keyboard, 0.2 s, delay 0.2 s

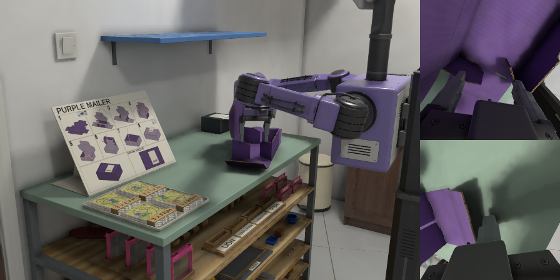R 265 512 2037, -22 90 -37, 25 42 87, 0. L 172 450 1665, -1 100 1, 100 1 3, 84. Base. Camera 536, 0 27 96, 100 0 0

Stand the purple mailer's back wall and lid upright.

R> d1 f1
